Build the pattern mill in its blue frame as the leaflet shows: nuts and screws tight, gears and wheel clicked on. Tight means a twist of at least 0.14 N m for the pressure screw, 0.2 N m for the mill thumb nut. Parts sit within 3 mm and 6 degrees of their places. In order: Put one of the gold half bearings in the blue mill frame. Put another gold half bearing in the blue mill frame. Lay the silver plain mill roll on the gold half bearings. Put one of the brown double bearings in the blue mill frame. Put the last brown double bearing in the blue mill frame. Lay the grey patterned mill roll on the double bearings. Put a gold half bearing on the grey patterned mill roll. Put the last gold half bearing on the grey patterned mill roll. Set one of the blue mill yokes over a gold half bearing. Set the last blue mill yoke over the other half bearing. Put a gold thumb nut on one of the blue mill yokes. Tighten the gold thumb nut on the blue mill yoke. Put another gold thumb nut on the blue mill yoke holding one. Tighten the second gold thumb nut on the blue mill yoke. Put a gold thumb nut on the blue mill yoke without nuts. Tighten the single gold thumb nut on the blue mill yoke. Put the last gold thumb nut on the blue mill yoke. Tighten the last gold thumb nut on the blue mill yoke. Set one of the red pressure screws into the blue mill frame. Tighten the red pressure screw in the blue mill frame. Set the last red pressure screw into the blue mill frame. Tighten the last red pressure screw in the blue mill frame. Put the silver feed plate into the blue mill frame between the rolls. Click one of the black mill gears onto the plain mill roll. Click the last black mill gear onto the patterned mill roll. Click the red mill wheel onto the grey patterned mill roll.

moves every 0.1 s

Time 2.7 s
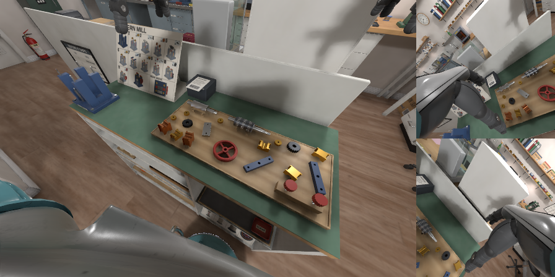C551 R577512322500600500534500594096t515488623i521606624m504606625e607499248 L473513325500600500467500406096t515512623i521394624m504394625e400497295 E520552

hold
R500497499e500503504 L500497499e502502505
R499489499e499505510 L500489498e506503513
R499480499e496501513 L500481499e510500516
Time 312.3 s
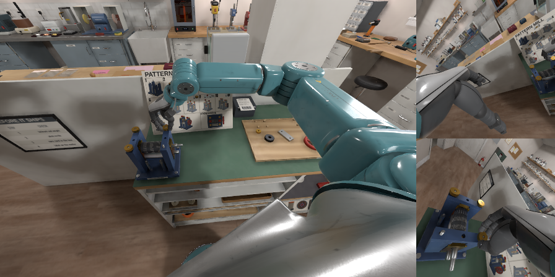C547 R460587341499600500410500544016t510530623i525558625m505562625e556542333 L406515275500600500550500413096t515512623i521394624m504394625e379513214 E470548

R500500500500511500500t511529489
R500499500500511499500
R500500500500509499500
R500500500500506500500t513529489i496487495m500483492
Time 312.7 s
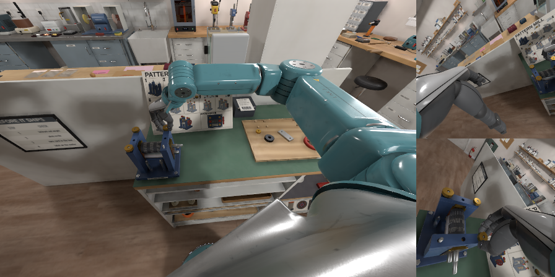C547 R460587341500600500417500555016t509530623i524558624m505562625e554541333 L406515275500600500550500413096t515512623i521394624m504394625e379513213 E470548

R500499500500505500500
R500499500500504500500t515529489
R500500501500504500500
R500500500500504500500
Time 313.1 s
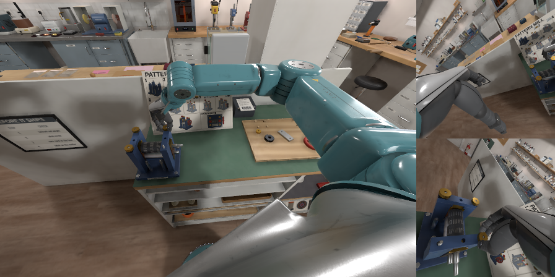C547 R460587341499600500419500559016t510529623i523559625m505562625e554541333 L406515275500600500550500413096t515512623i521394624m504394625e379513214 E470548

hold
R500500500
Rt515530488
hold
hold
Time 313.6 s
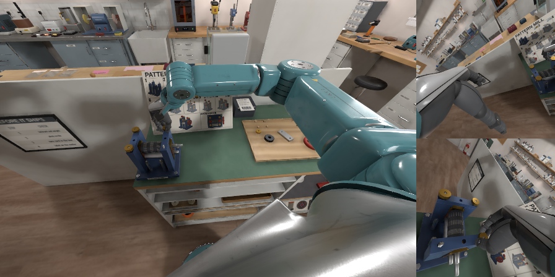C547 R460587341499600500420500560010t524535622i522557624m505562625e553541333 L406515275500600500550500413096t515512623i521394624m504394625e379513214 E470548

Rt501515495i499493497m500491496
Rt490486505i501503501m500501501
Rt489478507i501505501m500504501
R505500500500501499500t489478506i501506501m500504500
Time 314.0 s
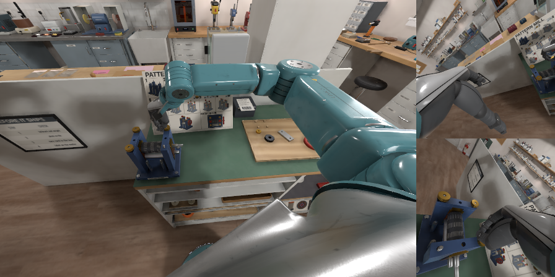C547 R459586341499600500420499561004t525542620i523559624m505563625e553541333 L406515275500600500550500413096t515512623i521394624m504394625e379513214 E470548

Rt490480505i500504501m500503500
Rt490486502i500504500m500503500
Rt491490500i500509500m501507500
Rt497495500i500510500m501506500
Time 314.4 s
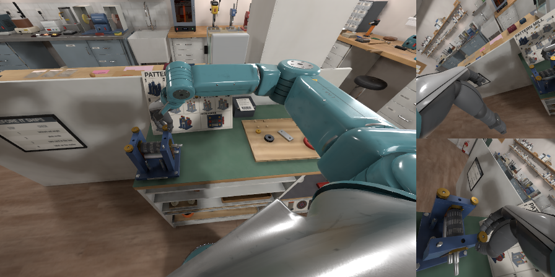C547 R460587341500600500421500561031t512522624i523567625m506569625e553541333 L406515275500600500550500413096t515512623i521394624m504394625e379513213 E470548

Rt501499501i501507501
hold
Ri500499500
Ri500499500
hold
Rt501500500
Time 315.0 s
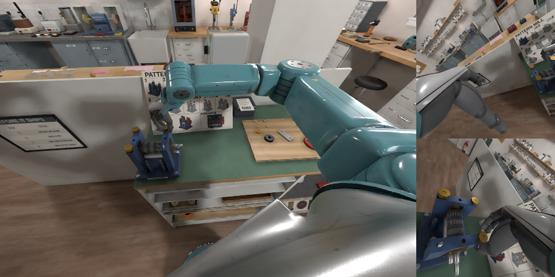C547 R460587341500600500421500561034t515523625i524571626m506571625e553541333 L406515275500600500550500413096t515512623i521394624m504394625e379513214 E470548

hold
hold
R500490500t500499500i500501500m500501500
R503480501
R517475506
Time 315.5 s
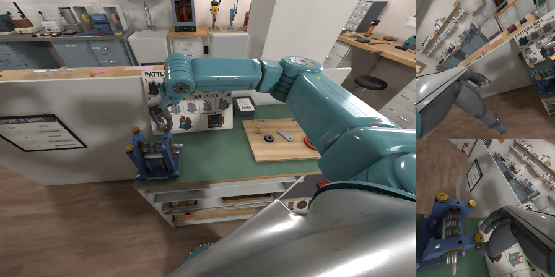C547 R461582341500600500421500561035t515522625i524572626m506572625e553539333 L406515275500600500550500413096t515512623i521394624m504394625e379513214 E470548

R534478511500499500500
R550490516500497500500
R558504518499496500500e557501489
R562512519499496500500e560504483
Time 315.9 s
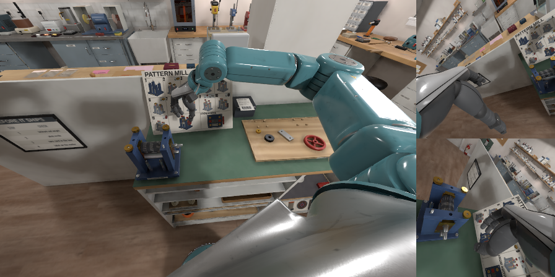C547 R482579348500600500418500558036t515522625i524572626m506572625e572537330 L406515275500600500550500413096t515512623i521394624m504394625e379512213 E470548

R562514519500496500500e557506478
R561515519500496500500e553505474
R561517519500496499500
R561517520500496499500
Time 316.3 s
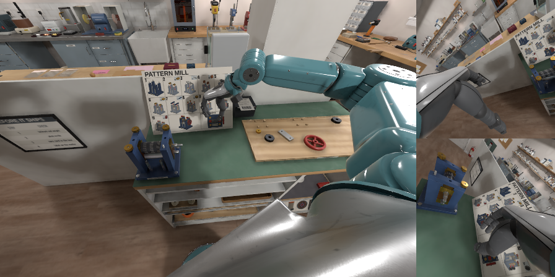C547 R508585356500600500415500553036t515522625i524572626m506572625e595540320 L406515275500600500550500413096t515512623i521394624m504394625e379513214 E470548

R561517520500496499500
R561516520500496500500
R561516519500495500500
R561517519500495500500
